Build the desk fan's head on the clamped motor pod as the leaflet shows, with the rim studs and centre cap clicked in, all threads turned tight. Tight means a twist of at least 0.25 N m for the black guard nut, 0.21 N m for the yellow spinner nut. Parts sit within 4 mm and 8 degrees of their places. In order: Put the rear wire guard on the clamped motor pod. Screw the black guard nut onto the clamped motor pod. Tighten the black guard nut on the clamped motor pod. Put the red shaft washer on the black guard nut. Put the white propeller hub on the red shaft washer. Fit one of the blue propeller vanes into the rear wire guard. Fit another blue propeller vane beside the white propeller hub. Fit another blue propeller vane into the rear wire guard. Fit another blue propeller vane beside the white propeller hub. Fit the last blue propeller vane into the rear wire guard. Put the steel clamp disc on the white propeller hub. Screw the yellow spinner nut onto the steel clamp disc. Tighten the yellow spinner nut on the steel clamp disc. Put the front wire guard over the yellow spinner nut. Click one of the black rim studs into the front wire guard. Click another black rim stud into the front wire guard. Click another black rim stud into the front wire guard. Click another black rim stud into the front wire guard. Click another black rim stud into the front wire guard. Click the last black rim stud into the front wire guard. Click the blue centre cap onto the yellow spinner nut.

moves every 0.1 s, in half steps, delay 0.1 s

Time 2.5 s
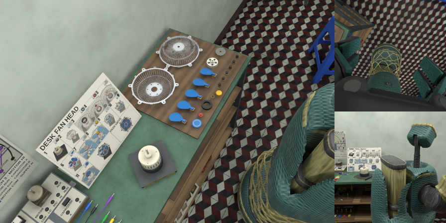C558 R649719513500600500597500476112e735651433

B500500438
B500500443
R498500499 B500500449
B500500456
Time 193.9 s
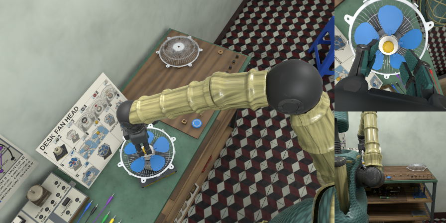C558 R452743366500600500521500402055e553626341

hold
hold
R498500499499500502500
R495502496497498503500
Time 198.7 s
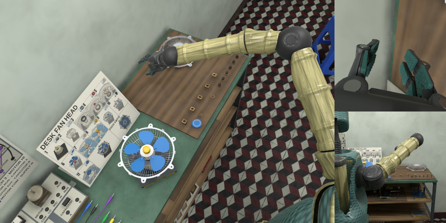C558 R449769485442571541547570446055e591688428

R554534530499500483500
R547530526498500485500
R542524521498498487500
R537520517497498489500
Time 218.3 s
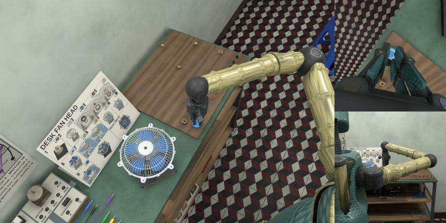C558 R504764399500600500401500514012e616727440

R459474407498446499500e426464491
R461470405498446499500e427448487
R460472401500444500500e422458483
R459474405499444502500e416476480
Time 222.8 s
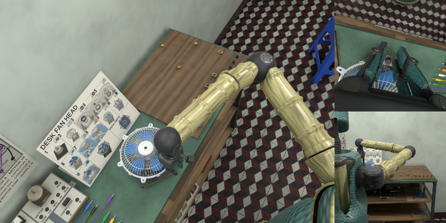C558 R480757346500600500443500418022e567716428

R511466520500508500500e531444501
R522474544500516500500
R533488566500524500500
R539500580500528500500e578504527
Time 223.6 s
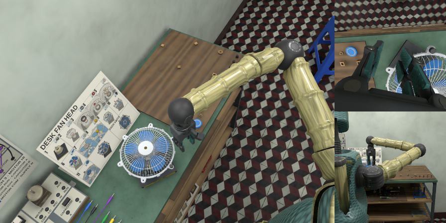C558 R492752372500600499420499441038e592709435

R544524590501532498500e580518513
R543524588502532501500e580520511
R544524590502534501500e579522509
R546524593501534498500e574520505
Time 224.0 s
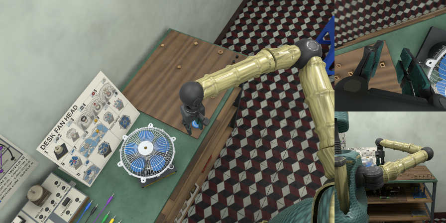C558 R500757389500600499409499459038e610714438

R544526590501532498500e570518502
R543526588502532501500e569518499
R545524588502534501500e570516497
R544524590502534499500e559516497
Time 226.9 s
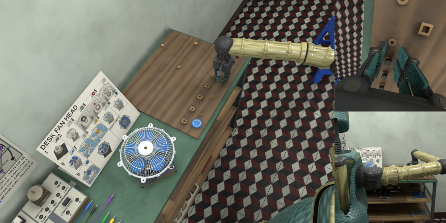C558 R538788472500600500419500558026e654730436

R500498500500500500474
hold
R499498498
hold
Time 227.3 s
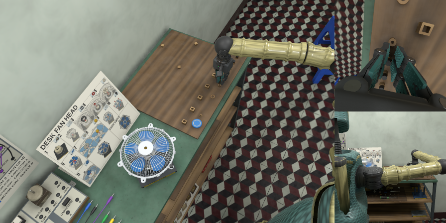C558 R538788472500600500419500558012e654730436

hold
hold
R499486498
R499474498
R492472493500506500500
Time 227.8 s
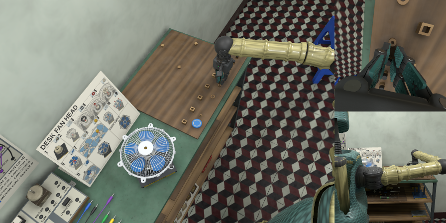C558 R538787472500600500419500558012e654730436

R480476484500516500500
R460476467500536500500
R439474451500552500500e457494510
R426470439501564498500
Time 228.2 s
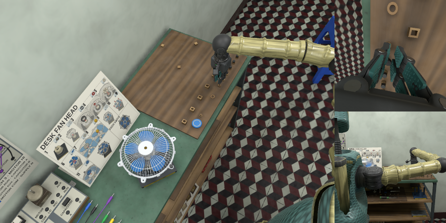C558 R534782468500600500428500569012e650727436

R421470435500568500500
R419466435502570501500e433480509
R420466433500572500500e429484508
R419466435500572500500e427480506
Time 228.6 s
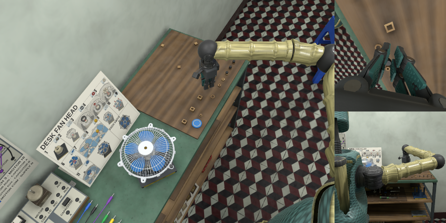C558 R520776456500600500464500593012e637724439

R417466434499572502500e426476503
R419468435499570502500e425478501
R419468435500570500500e423478498
R420468433500572500500e418474495
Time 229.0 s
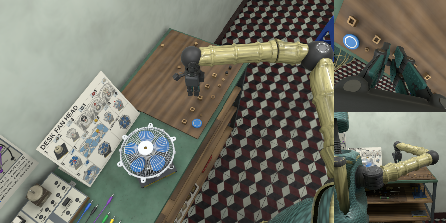C558 R500768440500600500523500597012e621719439

R418468432502572501500e419472491
R420466433502572501500e416474488
R421466435499570502500e419470485
R419468435499570502500e418468480
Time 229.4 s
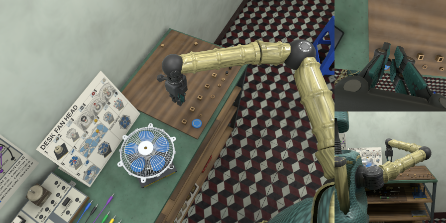C558 R483761425501600500570499571012e602713437

R419468435501572502500e419468476
R423468436502570501500e418472474
R428470439500564500500e425472472
R443478452499552502500e438478476
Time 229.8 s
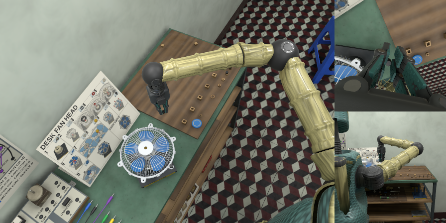C558 R465754411500600500597499525012e584706432

R458486465499538502500
R475500480499524502500
R485514487500512500500
R493514494500506500500
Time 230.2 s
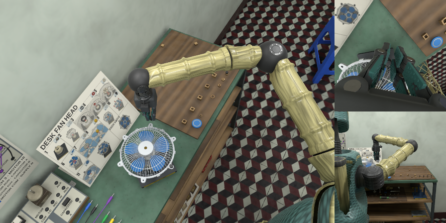C558 R456751403500600500600500494012e573702428

hold
hold
hold
hold
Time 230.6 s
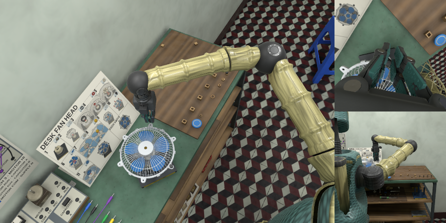C558 R455753402500600500600500492012e573703428

hold
R502500501
hold
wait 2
R499500496
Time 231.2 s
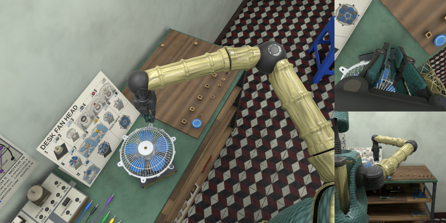C558 R455753402500600500600500492012e573703428

R498502493
R499504489
R499504489502500501500
R498504491
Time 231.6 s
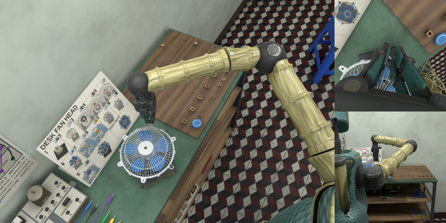C558 R455754401500600500600500492012e572703428

R497506495
R499508498e499510502
R500510500e501516504
R500510500e501508502
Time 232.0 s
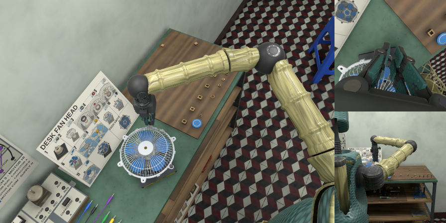C558 R455756400500600500600500492012e572703427

R500510500
R500514500
R501516502
R502512501
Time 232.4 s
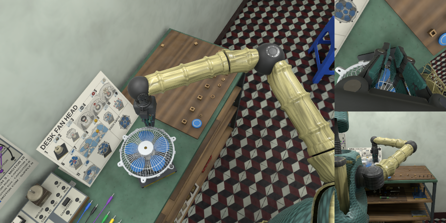C558 R454758400500600500600500492012e572705428

R502514501
R500516500
hold
R501516502
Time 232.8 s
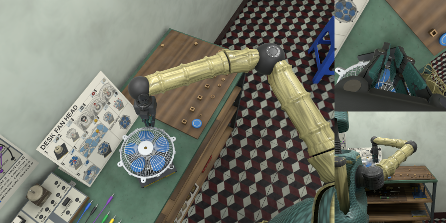C558 R454758400499600500600501492012e572705428

hold
hold
R501508502
R502502501501500498510
R502500501
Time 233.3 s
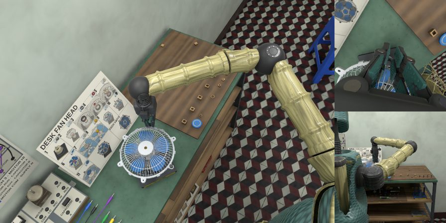C558 R454758400499600500600501492012e572705428

hold
hold
R498494499
R498482499e500500500
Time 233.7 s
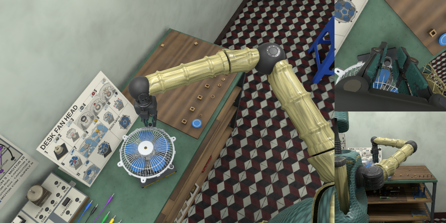C558 R455758400500600500600500492022e572704428

R502468501500498500515
R512468510500496500500
R523478521500494500500
R544498542500490500500e547506518
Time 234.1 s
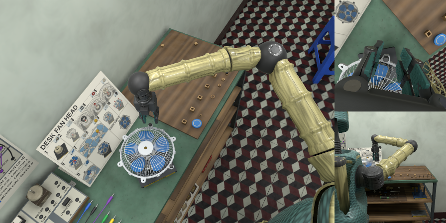C558 R456752402500600500600500494037e573703428

R564516560500486500500e565522527
R573524570500484500500e579524529
R577522571500482500500e582522526
R577522571500480500500e583522522
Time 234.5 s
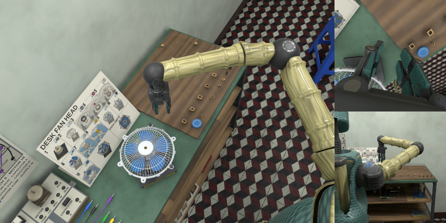C558 R470756415499600500600501505037e587706433

R577524573501480498500e582520518
R577524573501482498500e579522515
R577524573501482498500e578524512
R577524571501482498500e574524509
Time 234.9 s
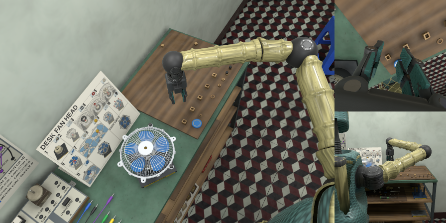C558 R487761431499600500598501519037e605710437

R577524571500482500500e577520506
R577524571500482500500e574518503
R577524571501482498500e571516500
R577524573501480498500e567520499
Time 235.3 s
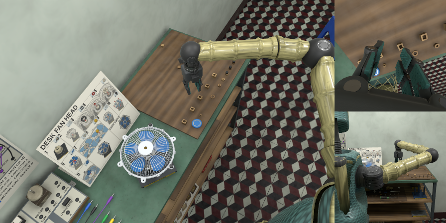C558 R503766447499600500594501533037e622715439

R577524573500480500500e566518496
R577524573500482500500e562520495
R577522571501482498500e560518493
R575522570501482498500e557516492
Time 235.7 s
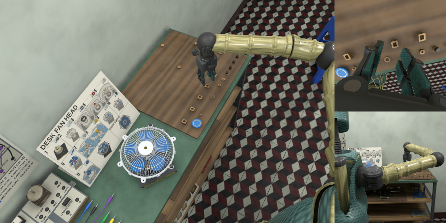C558 R518771461499600500589501545037e637720438

R575522570500482500500e550514492
R577524571500482500500e548514491
R574524568501482498500e545514490
R560518557502486499500e536512492
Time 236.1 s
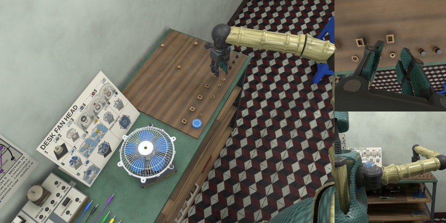C558 R537777479499600499581501558037e649723436

R543512540502490501500
R522504519
R507500504501498498500
R498498499
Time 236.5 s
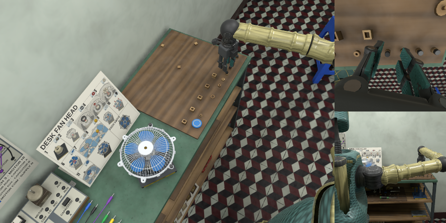C558 R545779487499600500577501563037e654725435

hold
hold
hold
R499498498
R497496497
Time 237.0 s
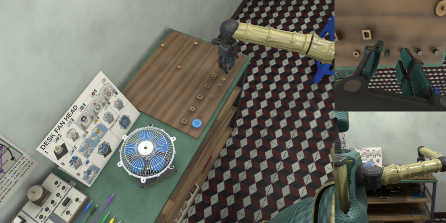C558 R545779487500600500577500564037e654725435

hold
hold
hold
R497518497500500500488
R494536498
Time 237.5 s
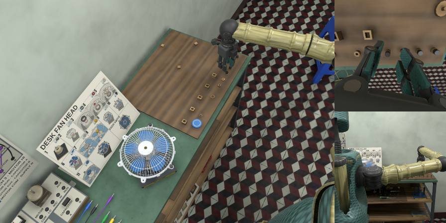C558 R544779487500600500577500564037e654724435

R494542498
R496534499
R499520498
R499506498
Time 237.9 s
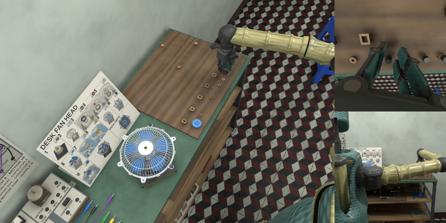C558 R543786487500600500577500564025e653726436

hold
hold
R500498500500500500474
hold
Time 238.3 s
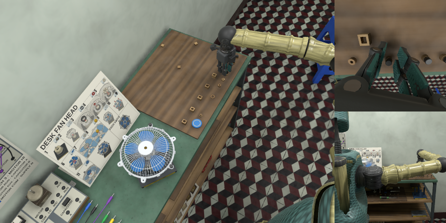C558 R543788487500600500577500564025e653726436

hold
hold
hold
hold
R499486498e500504500
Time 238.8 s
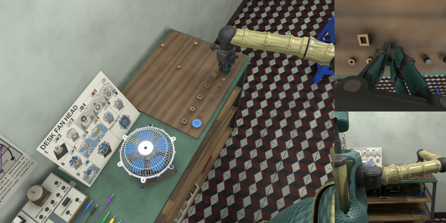C558 R543788487500600500577500564012e653726436

R499474498
R490472491
R478476481500498500500
R455480462
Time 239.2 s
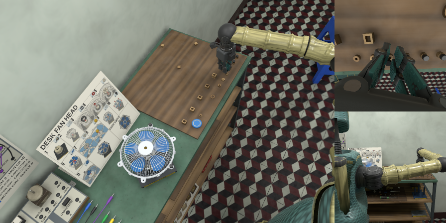C558 R542783486500600500577501564012e653726436

R434478447500496500500e460488509
R421474437500494500500e447490511
R417472434500494500500e443486510
R414472431500494500500e439486509
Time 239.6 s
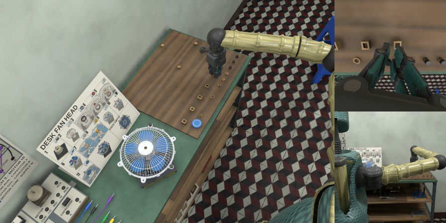C558 R528779474500600500575500566012e645724437

R416472432500494500500e435484508
R416474432e431486507
R415472433499496502500e430482504
R414472431499494502500e430486503
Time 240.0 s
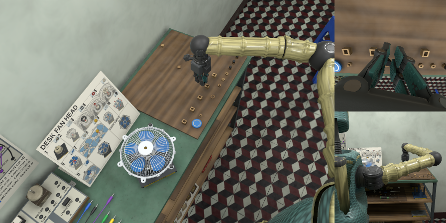C558 R510773459500600500572500569012e631720439

R416472432500494500500e423484500
R416474432500494500500e426482497
R415474433500494500500e423482494
R416472432500494500500e419482491
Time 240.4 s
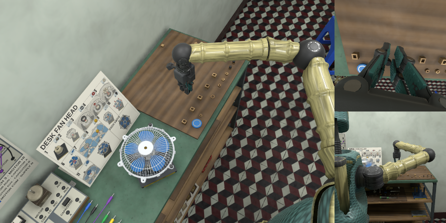C558 R494768446500600500569500572012e614716439

R416472432499494502500e418482488
R416472432499496502500e421480485
R416472432500496500500e414482481
R415472433500494500500e415482477
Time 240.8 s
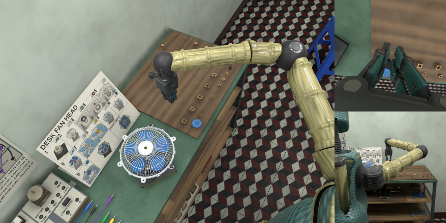C558 R473761429500600500566500575012e596712436

R414474431499494502500e412486474
R418474432499494502500e417486471
R416474432e414484466
R415474433502496501500e413486462
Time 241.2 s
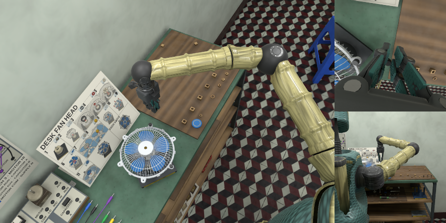C558 R455755414500600499563500578012e576708430

R416476432502494501500e415482456
R416480430499494502500e415486454
R418484432499494502500e416494452
R418492432499494502500e417496449
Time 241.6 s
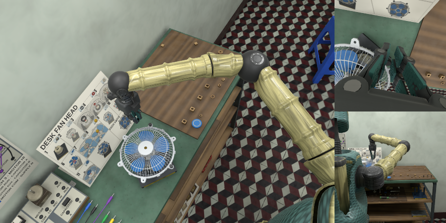C558 R436750399500600499560500580012e557705421

R424502438502494501500e425500449
R445512455e447504461
R468520474e470512481
R488516492499500502500e491510495
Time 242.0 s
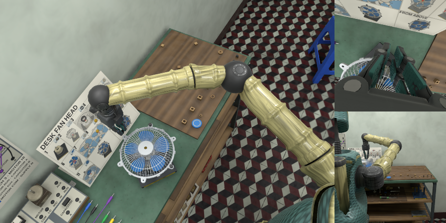C558 R423751388501600500557499582012e541705410

hold
hold
R501498498
hold
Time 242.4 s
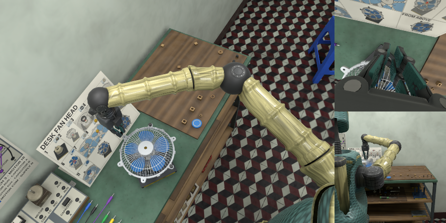C558 R421753387500600500557500582012e540706409

R503502497
R508502494
R510502493
R509502492
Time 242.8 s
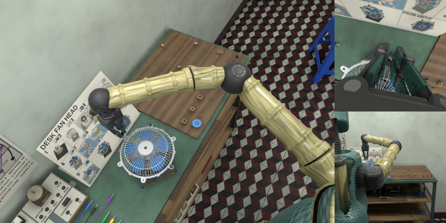C558 R422753386500600500557500582012e540706410

R506506495
R502508499
R500508500
R500510500
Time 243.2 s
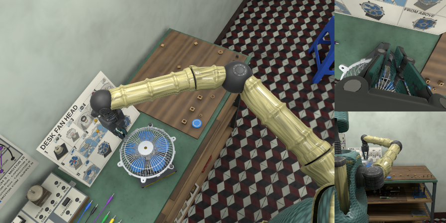C558 R423755385500600500557500582012e541706411

R500510500
R500512500
R500512500
R501512498
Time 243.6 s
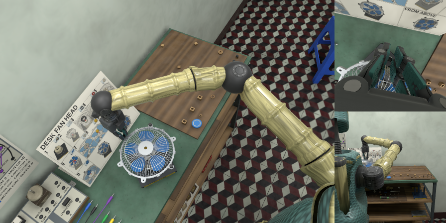C558 R423757386500600500557500582012e541707411

R501510498e499514504
R500514500e501516504
R500516500e501508502
hold
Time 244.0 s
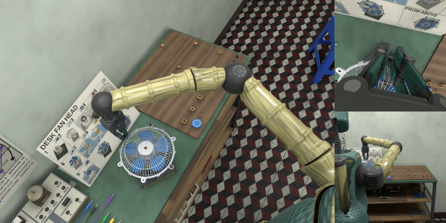C558 R423758385500600499557500582012e541708411

hold
R500506500
R500500500500498500510
hold
R500498500502500501500
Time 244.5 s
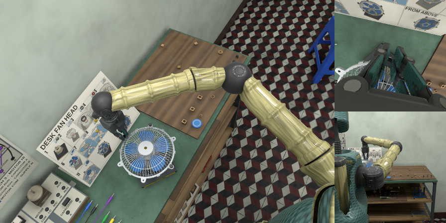C558 R423758385500600499557500582017e541708411

hold
R501494498
R501482498
R502468501500500500515
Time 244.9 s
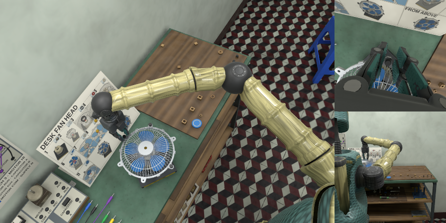C558 R423758385500600500557500582022e541708411

R508464507e510488503
R520468516500502500500e521492513
R541478537e542492527
R560486551500504500500e562492539
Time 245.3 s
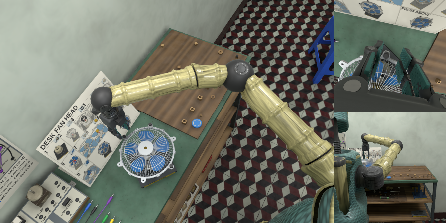C558 R426751387500600500557500582037e543705412

R569496558e571498544
R572506561498504499500e576504545
R575516566498506499500e576512545
R578520567501506498500e579516542
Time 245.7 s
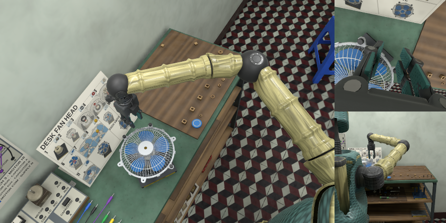C558 R440750399499600500559500581037e558704421

R580520567501506498500e582514539
R580520567e585512536
R580520569500504500500e582516532
R580522569500506500500e583516529
